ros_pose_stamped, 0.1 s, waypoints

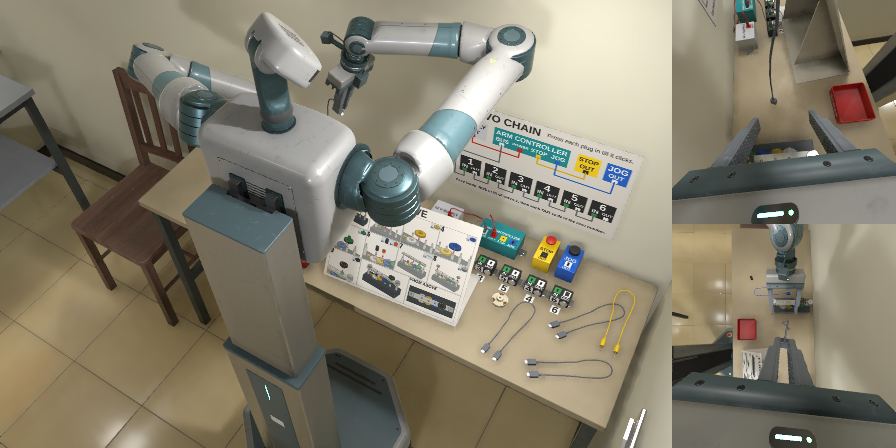R 433 121 466, 6 34 -94, 99 -17 0, 14. L 454 261 169, 0 -57 -82, -100 0 0, 91. Base. Camera -663 -660 1528, 52 40 -75, 53 -84 -8
right_pose: {position: {x: 0.4334, y: 0.1210, z: 0.4659}, orientation: {x: -0.752, y: -0.636, z: -0.133, w: 0.111}}
right_gripper: {position: 0.0137}
left_pose: {position: {x: 0.4539, y: 0.2614, z: 0.1690}, orientation: {x: 0.676, y: -0.673, z: 0.212, w: 0.213}}
left_gripper: {position: 0.0909}
base: {forward: 0.0000, left: 0.0000, turn_left: 0.000}

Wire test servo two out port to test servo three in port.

right_pose: {position: {x: 0.4372, y: 0.1187, z: 0.5039}, orientation: {x: -0.696, y: -0.683, z: -0.156, w: 0.155}}
right_gripper: {position: 0.0003}
left_pose: {position: {x: 0.4393, y: 0.2285, z: 0.1590}, orientation: {x: 0.675, y: -0.673, z: 0.211, w: 0.215}}
left_gripper: {position: 0.1079}
base: {forward: 0.0002, left: -0.0008, turn_left: 0.000}
